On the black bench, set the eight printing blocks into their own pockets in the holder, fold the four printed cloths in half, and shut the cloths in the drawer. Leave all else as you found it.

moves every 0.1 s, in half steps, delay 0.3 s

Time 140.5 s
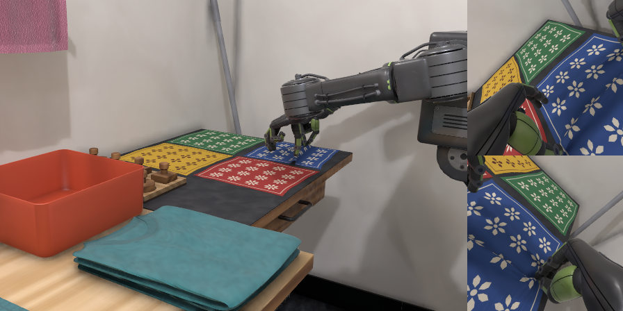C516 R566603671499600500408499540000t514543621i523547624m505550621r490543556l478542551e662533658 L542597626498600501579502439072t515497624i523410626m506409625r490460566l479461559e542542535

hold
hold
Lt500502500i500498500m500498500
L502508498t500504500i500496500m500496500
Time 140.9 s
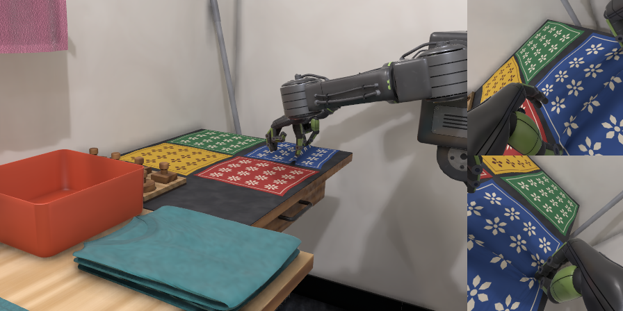C516 R566603671499600500408499540000t514543621i523547624m505549621r490543556l478542551e662533658 L542597625498600501579502439072t515497624i523410626m506409625r490460566l479461559e542542535

L502524498
L500532498
L500528498
L500522498
L500518496
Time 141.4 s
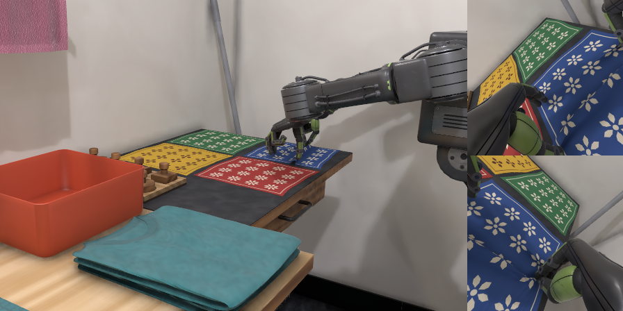C516 R566603671499600500408499540000t514543621i523547624m505549621r490543556l478542551e662533658 L543601625498600500579502439079t515500624i523406626m506406625r490460566l479461559e542544535

L501518494
L501514494500500500500
L501512494
L501510494t501499501m501500501
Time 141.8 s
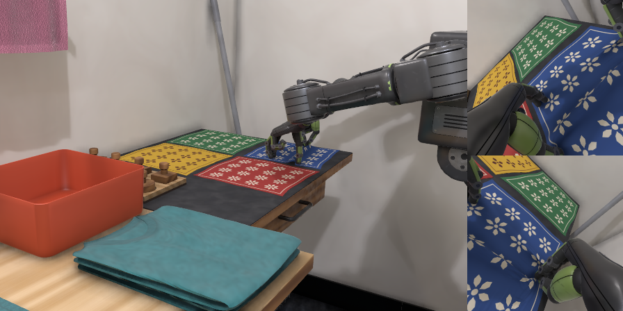C516 R566603671499600500408499540000t514543621i523547624m505550621r490543556l478542551e662533658 L542603625498600501579502439080t514501624i523406626m506406625r490460566l479461559e543545535

L501508494
Lm501499501
L502508496
Lt501499500
hold
hold
L502506496
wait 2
Lt501495500i500504500m500505500
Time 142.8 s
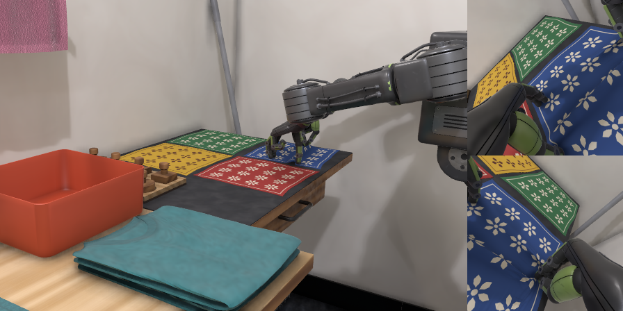C516 R566603671499600500408499540000t514543621i523547624m505549621r490543556l478542551e662533658 L542603625498600501579502439080t515501624i523406626m506406625r490460566l479461559e543545535

hold
L500508496t500495500i500504500
Lt500493500i500504500m500505500
Li500504500
Lt501497501i500504500m500505500
Li500504500m500500501
Li500504500
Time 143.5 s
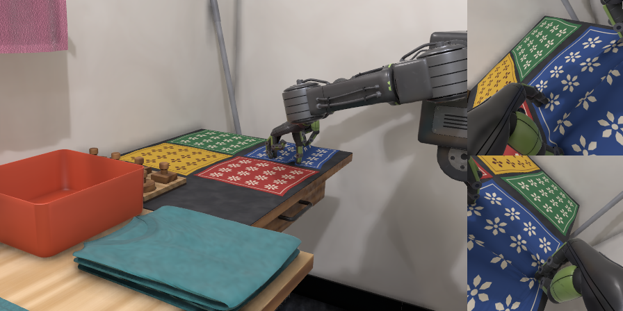C516 R566603671499600500408499540000t514543621i523546624m505549621r490543556l478542551e662533658 L542603625498600501579502439077t514501624i523411626m506406625r490460566l479461559e543545535

Lt501498500i500504500
Lt501499500i500504500
Li500505500
L501506494i500505500
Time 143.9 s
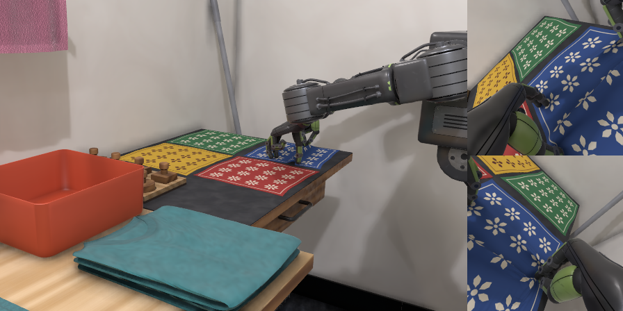C516 R566603671499600500408499540000t514543621i523546624m505549621r490543556l478542551e662533658 L542603625498600501579502439074t514501624i523416626m506407625r490460566l479461559e543545535

Li500505500
L500508496i500505500
Li500505500
Li500505500
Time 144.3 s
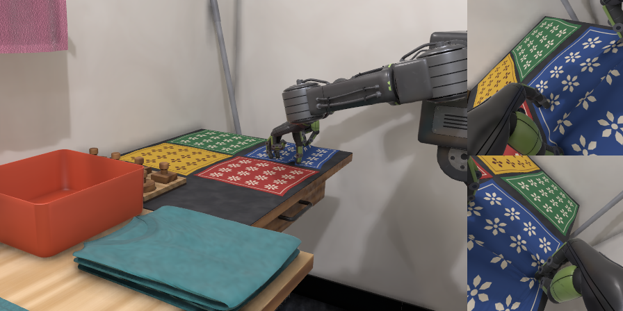C516 R566603671499600500408499540000t514543621i523546624m505549621r490543556l478542551e662533658 L543603625498600501579502439071t514501624i523422626m506407626r490460566l479461559e543545535

Li500506500m500499500
hold
Lt501496501i500503500m500501500
L503508494t501484501i500508498m500506499r500500499l500499499
Lt502472500i499513497m500512499r500500497l501500498
Lt502466498i499516496m500514498l501500497
Lt503466496i499511497m500512498r500500497l501499497
Rt504516493 L492506497t503469495i499509498m500509498r500500497l501500497
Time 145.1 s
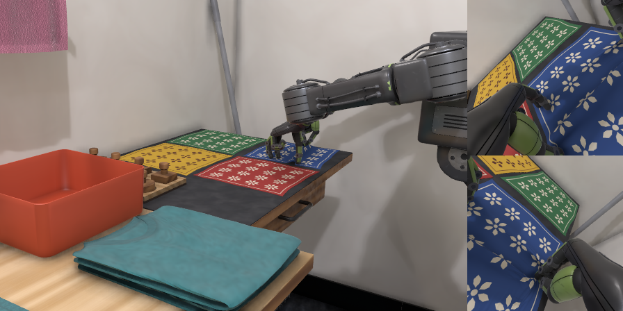C516 R566603671499600500408499540000t514543621i523546624m505549621r490543556l478542551e662533658 L542603625498600502579503439069t514501624i524425626m506409625r490460566l479461559e543545535

Lt503472494i499511499m500510499r500500497l500500498
Lt502481495i499511499m500510499r500500497l500500498
Lt501487496i499511498m500510498r500499497l500500498
L502504496t501489496i498512497m500510498l500499498
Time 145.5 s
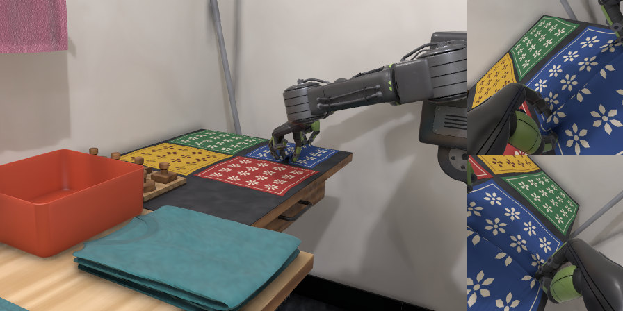C516 R566603671499600500408499540000t514544620i523546624m505549621r490543556l478542551e662533658 L543603625499600500579501439025t515474623i522443622m506425623r490460562l479461555e543545535

Lt502487496i498513497m500508499r500499498
L502506496t502486495i498514496m500506500l500499499
L502508496t503483494i497515495m500505500r499499498l500499499
Lt503482493m499505499
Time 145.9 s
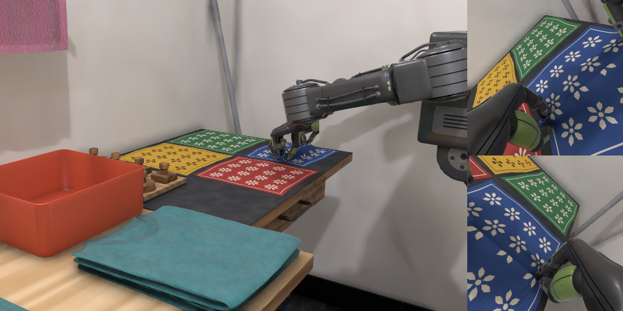C516 R566603671499600500408499540000t514544621i523545624m505549621r490543556l478542551e662533658 L542604625498600501579502439004t515462621i522449623m506438621r490459558l479460553e543546535

Lm499505499r500499499l500499499
Lt506482493i496514493m500505499r500499499
Lt506481493m500505499
Lt506481493
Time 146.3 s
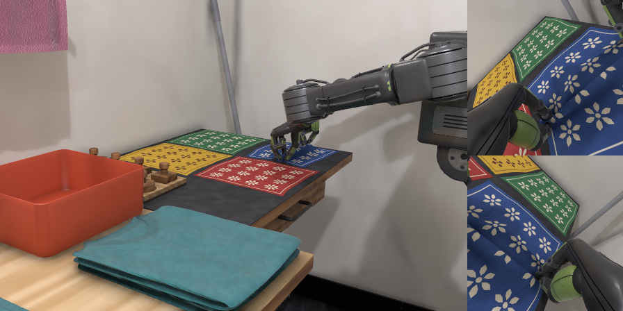C516 R566603671499600500408499540000t514544621i523545624m505550621r490543556l478542551e662533658 L543603626498600502579503439000t512461621i522453625m506444621r490458556l478459551e543545535

Lt505480492i495512494m500506498r500499500
hold
Lt506480492
L499508494i496514493
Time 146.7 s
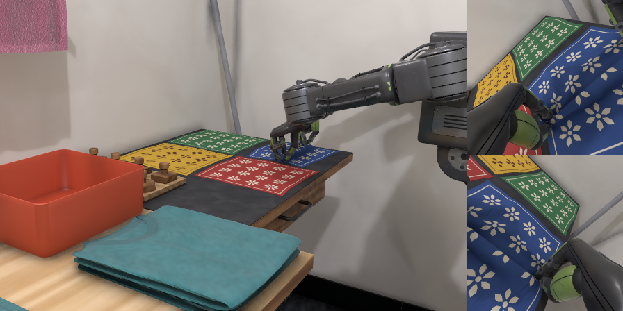C516 R566603671499600500408499540000t513545620i523545624m505550622r490543556l478542551e662533658 L542603625498600502579503439000t512460621i525454624m506445622r490457556l478458551e543545535

hold
Lm499507497
L502506496i494513494
Li494512494
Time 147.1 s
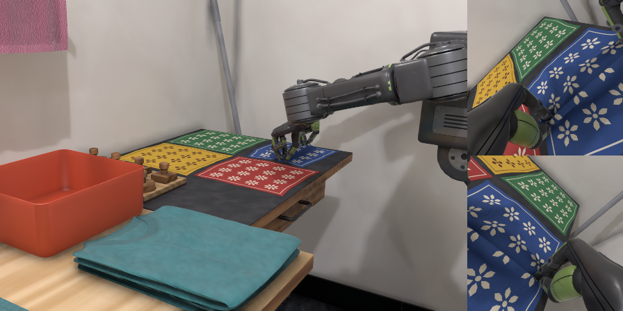C516 R566603671499600500408499540000t513545620i523545624m505550622r490543556l478542551e662533658 L543603626498600502579503439000t511459621i522452625m506445622r490457556l478458551e543545535

hold
hold
L501506494i495512494m500507497
L501508494
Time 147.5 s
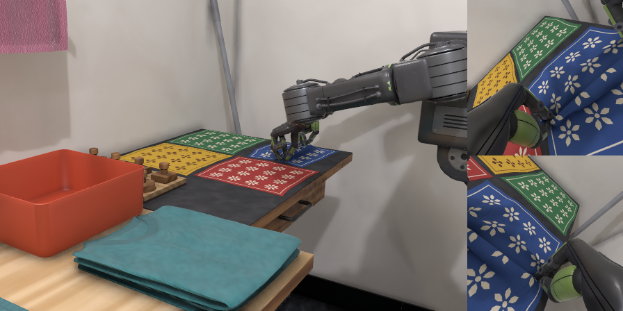C516 R566603671499600500408499540000t513545620i522545624m505550622r490543556l478542551e662533658 L542603625498600501579502439000t512459622i524454624m506445623r490457556l478458551e543545535

hold
Lt506480491
hold
hold
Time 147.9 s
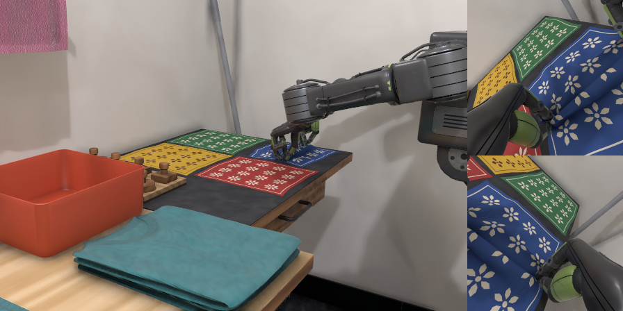C516 R566603671499600500408499540000t513545620i522545624m505550622r490543556l478542551e662533658 L542603625498600501579503439000t512459622i525454624m506445623r490457556l478458551e543545535

Lt506481492i494510495m500506497
L502506496t504494497i498501499m500498500r500502502l501501502
Lt503513502i499482502m500485502r500501504l501502506
Lt503524503i501469503m500479503r500502509l500502505
Lt504527503i500472501m500480502l500501506
Lt502524502i499473500m500484501
Lt501519500i497477498m500489500r500500502l501501502
Lt501518500l501500501
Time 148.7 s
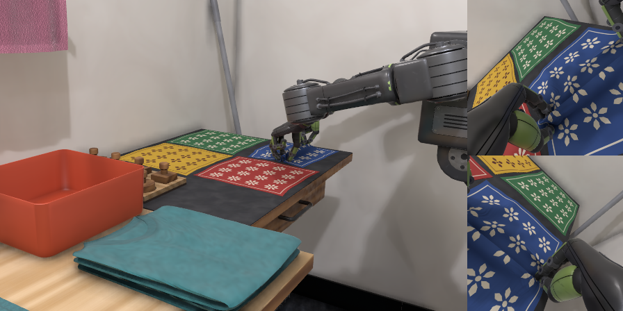C516 R566603671499600500408499540000t513545620i522545624m505550622r490543556l478542551e662533658 L543603625498600501579502439021t514471623i524440625m506430625r490459563l478461556e543545535

L505510493t500517500i500501500
Lt500503501i501505501m500499500
L505508495t500486499i501510501m500507499r500500498l500500498
L505506495t501475496i500512500m500512498r500500497
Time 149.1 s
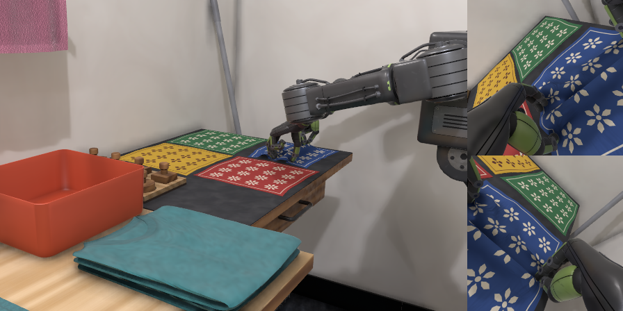C516 R566603671499600500408499540000t513545620i522545624m505550622r490543556l478542551e662533658 L542603626498600501579502439051t516482623i522414623m506418625r490459566l479461559e543545535

L503506494t502473494i500512499m500514498l501500497
Rr499500500 L501506494i500510499m500510499r500500497
L505504493t500496500m500505500r500500497l501499498
L507504491t499505503i500506500m500501501l500500498
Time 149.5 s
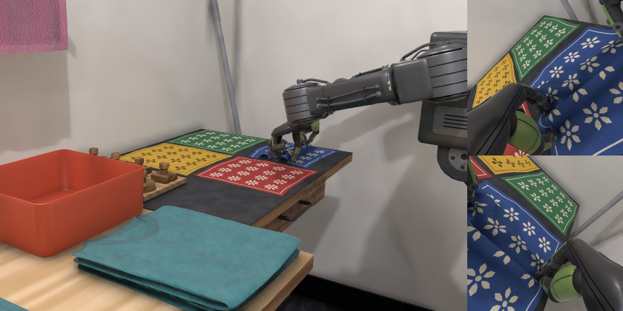C516 R566603671499600500408499540000t513545620i522545624m505550622r490543556l478542551e662533658 L543603625498600501579502439027t516468621i523425625m506427623r490459564l479461557e543545535

L509504491t498508504m500499501r500500497l500500498
L509504491t499508503i500503500m500498501l500500498
L511506491t499522504i500497501m500491502r500500503l500500502
L511508491t499520502i500495500m500490501
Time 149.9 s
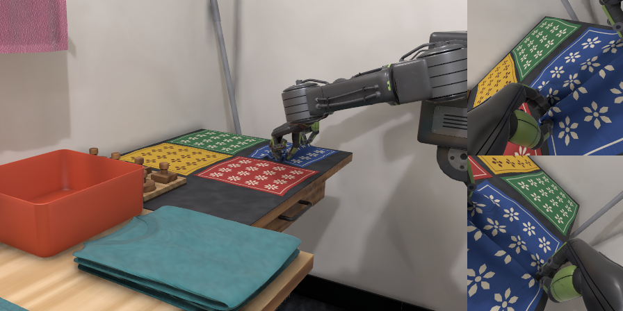C516 R566603671499600500408499540000t513545620i522545624m505550622r490543556l478542551e662533658 L543603625498600502579503439014t517459620i524428625m506433623r490459561l479461555e543545535

L511508491498500498500t499517501m500493501
L511510491t500516501m500496500r500500502l500500502
L511508491t500516502i500499500r500500502
L511508491t500516502m500498501l500500502
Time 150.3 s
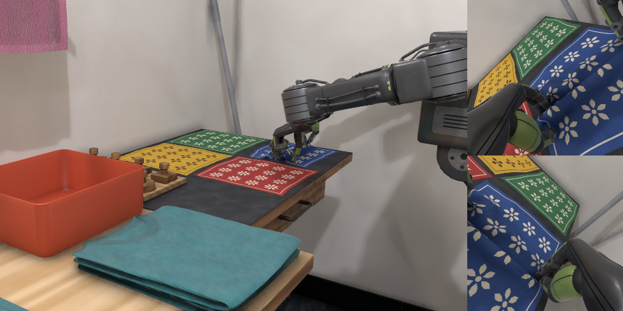C516 R566603671499600500408499540000t513545620i522545624m505550622r490543556l478542551e662533658 L544603624497600502579503439034t515473623i524423625m506425625r491460563l479461556e542546535

L511508491t500517501r499500502l500500502
L513508490t501518501i500501500
L513508490t501517501i500502500m500501500r500500501
L511508491m500503500
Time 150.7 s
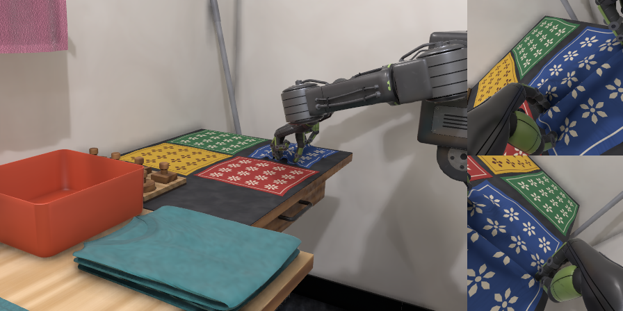C516 R566603671499600500408499540000t513545620i522544624m505550622r490543556l478542551e662533658 L545603624498600502580503440041t515478624i524421625m506421625r491460565l479461558e542546534

L511508491
Lm500503499
L498498498500500500500t500510500
Lt500509500
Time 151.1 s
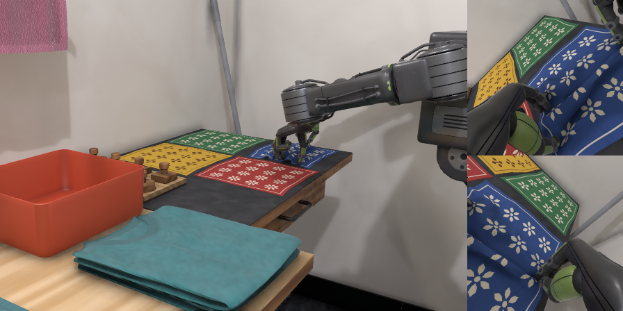C516 R566603671499600500408499540000t513545620i522544624m505550622r490543556l478542551e662533658 L546603623498600501580502440048t515485624i524423625m506421626r490460566l478461559e542546534

hold
L502498498t500499500m500499500
Lt500498500
Lt500496500
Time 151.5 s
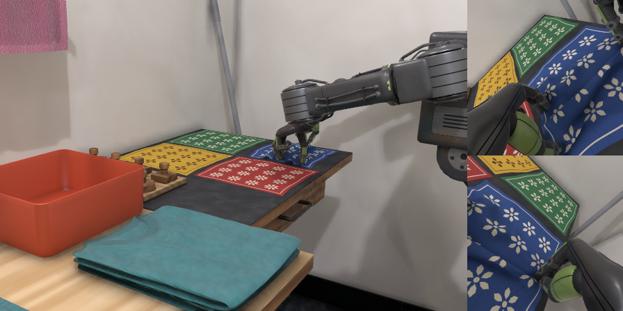C516 R566603671499600500408499540000t513545620i522545624m505550622r490543556l478542551e662533658 L546603623498600501580502440055t515493625i524423625m506424625r490460566l478461559e542545534

Lt500495500
R500496498 L500494498t500493500
R500492498 L500490498t500493500
R500488498 L498486498t500495500
R500486496m500494497 L500482498
R500484496 L500480498
R500484498t505515493 L498478500
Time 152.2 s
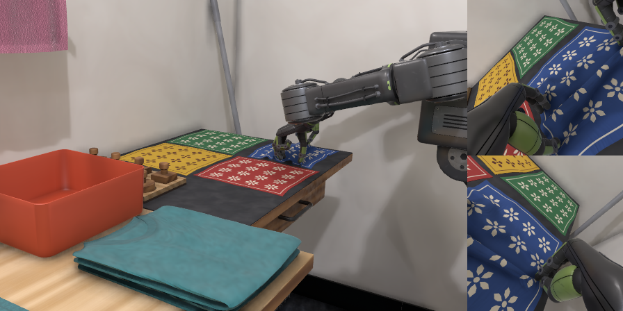C516 R566603671499600500408499540000t513545620i522544624m505550622r490543556l478542551e662532658 L546602623498600501580502440049t515487625i524423625m506423625r490460566l478461559e542545534

R500484498 L494482501
R500484498 L489486505
R500486498 L487490509
R500488498t504510496i498495497m501496498r500501498l500501499 L489494509
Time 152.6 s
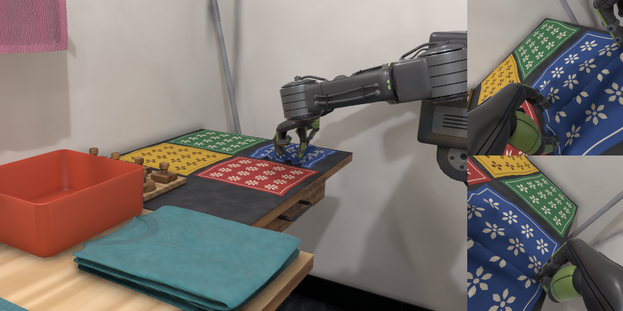C516 R566600671499600500408499540000t513545620i522544624m505551622r490543556l478542551e663531658 L546598623498600501580502440046t515484625i524423625m506423625r490460566l478461559e541543534

R500488498t502502499i500499499m501500500l500501498 L491496505
R500490498t501493502i502503501m501505503r500501498 L494496503
Rt501491502i502503501m500505502r500500501l500500501
R500496496m500504502r500499503l501499503 L498498498
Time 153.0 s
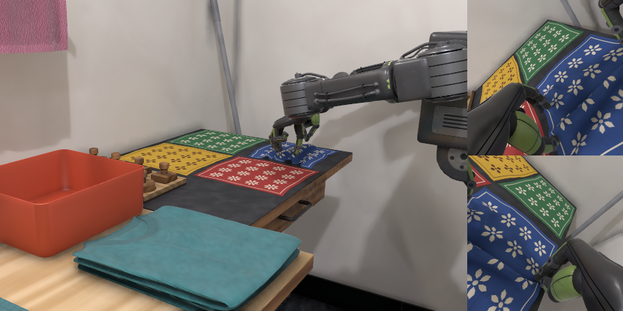C516 R566598671499600500408499540000t513545620i522545624m505551622r490543556l478542551e663531658 L543597625498600501580502440046t515484625i524423625m506423625r490460566l478461559e542542535

Rt500496502i501504501m500498501r500497512l501496510
Rt500499502i500502501m500498501l501497509
Rm500496501 L500498498
Rt501502501m500497500
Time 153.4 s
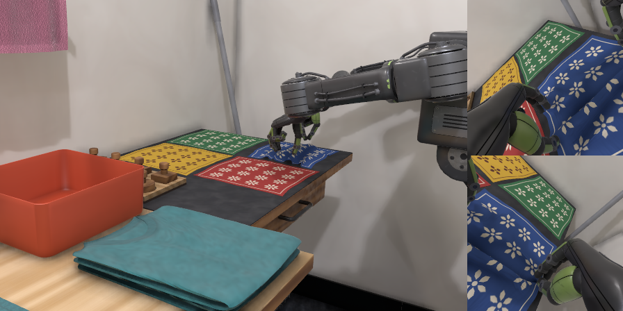C516 R566597671499600500408499540000t514538622i524549625m506556624r490543556l478542551e664530658 L543596626498600501580502440046t515484625i524423625m506423625r490460566l478461559e542541536

Rt501504500 Li500499500
Rt501505500i499499499m501498499 Lt500504500i500494501m500497501r500501502
Rt501505500 Lt500513501i499488502m500489502r499501518l501502509
Rt501501499i499499499 Lt500521500i498478500m499479501r497483545l500497531
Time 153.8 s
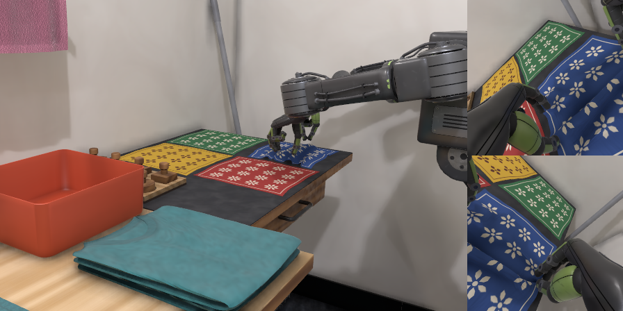C516 R566597671499600500408499540000t514537624i525551626m506552626r490541566l478539560e664530658 L542597626498600501580502440046t515484625i524423625m506423625r490460566l478461559e542541536

Rt501503499i499498499m500497499r500500498l501500498 Lt500522498i498479498m498479500r497451552l496469547
Rr500500497l501500497 Lt500516498i498488498m498483499r498436533l493438533
Rr500500497 Li499494498m499491499r500457510l493441509
Rm499498499r500500497l500500498 Lr501481499
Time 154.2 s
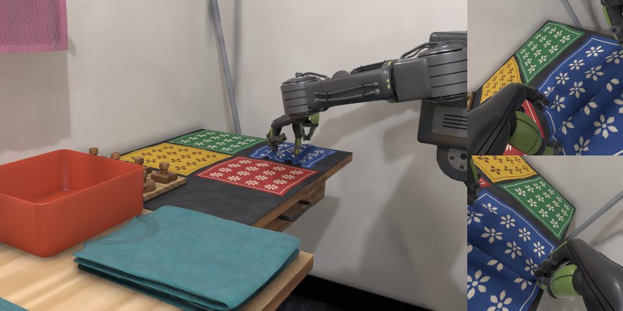C516 R566597671499600500408499540000t515541624i524551625m507551625r490541566l478539560e664530658 L542597626498600501580502440071t515496626i523409627m506411627r490460589l479464572e542541536

Rl500501498 Lr500491498l499489495
Ri500499500 Lr500493499
Rt500495501i501509503m499495495
Rt500477503i501525504m499488480
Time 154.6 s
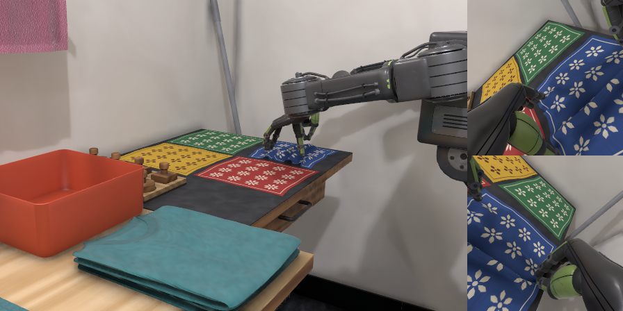C516 R566597671499600500408499540000t515541624i523550625m507550625r490541563l479539557e664530658 L542597626498600501580502440096t515512623i521397625m504394626r488400623l472400604e542541536

Rt499466503i497540502m499489462r500500502l500500502
Rt501460499i491544496m501499459
Rt501469496i494527496m501504475r500500502
Rt500480495i494517495r500500502l500500502
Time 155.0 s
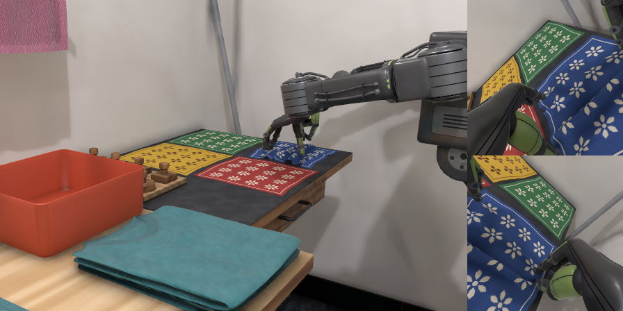C516 R566597671499600500408499540004t515533626i525561628m505544617r490541561l479540555e664530658 L542597626498600501580502440096t515512623i521397625m504394626r488393622l472397602e542541536

Rt500490497m500502497r500500502
Rm500502497r500500502
hold
R504498497t500515502i500490501l501499501 L502498496t500486501i500508500m500509499r500510500l501506503
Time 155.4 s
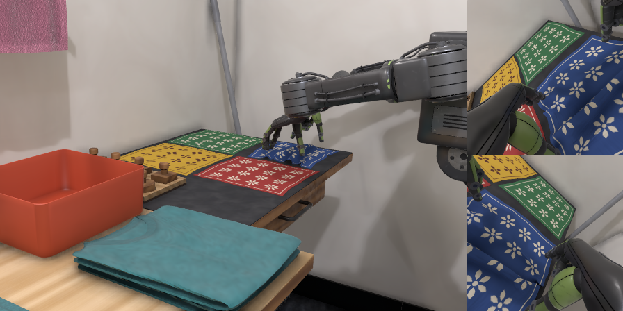C516 R566597671499600500408499540063t515492624i517598626m506542578r490541564l478540557e664530658 L542597626498600501580502440096t515512623i521397625m504394626r488393622l472397602e542541536

R509496493t500518502i500488501 L509498493t500484501i500511500m500512499r500512500l501507504
R518496488t499515501i500489500 L516498488t500486501i500511500m500512500r500511500l500507504
R524496483t500511500i500491500 L522496483498500498500t500488500i500511500m500513501r500511500l500515504
R529496479500500498500t500512500i500490500 L529496479t500487500i500512500m500512500r500512500l500508503
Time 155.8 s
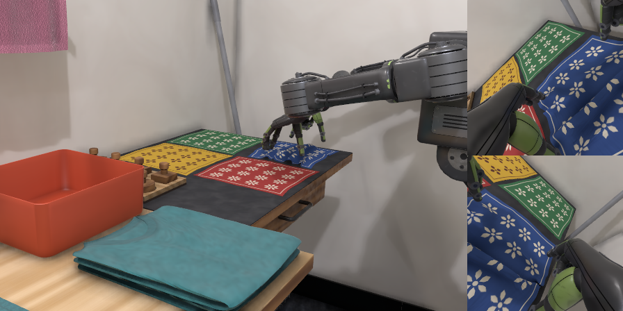C516 R566597671499600500408499540066t515491624i515601625m506544575r490541566l478540559e664530658 L543597626498600501580502440096t515509624i521399626m504396625r488396622l472398603e542541536

R533496478t500506500i500489500 L531496479t500489500i500511500m500512500r500511500l500509501
R533496478498500498500t500503500i500497500 L529498479t500496500i500504500m500505500r500510500l500506500
R533496478t500502500i500496500 L529498479498502498500t500498500i500504500m500505500r500505500l500505500
R533496478 L529498479t500497500m500501500r500504500l500504500
